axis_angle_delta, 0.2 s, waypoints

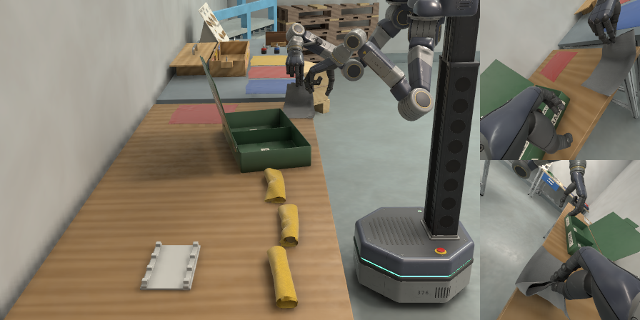R 521 -32 945, 1 18 -98, 2 98 18, 0, tips 14 37 126, 24 47 124, 7 50 127, -10 43 56, -22 42 51. L 459 268 993, 8 -4 -100, -90 42 -9, 45, tips 15 -17 124, 24 -77 126, 7 -77 126, -10 -40 66, -21 -39 60. Base. Camera 619 2245 1542, 7 -92 -38, -100 -6 -4

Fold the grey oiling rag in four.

right position: 0.0 0.8 0.6; rotation: -0.99 0.15 0.07 2.6; thumb: 0.5 4.0 -2.0; index: -0.6 -1.2 -0.6; middle: -0.3 -1.9 -1.2; ring: 0.0 0.0 0.0; little: 0.1 -0.1 0.1
left position: 0.0 0.0 0.1; gripper: 4.6; thumb: 0.0 0.0 0.0; index: -0.1 0.0 0.0; middle: 0.0 0.0 0.0; ring: 0.0 0.0 0.1; little: 0.1 0.0 0.0
base: 0.1 0.0 0.0
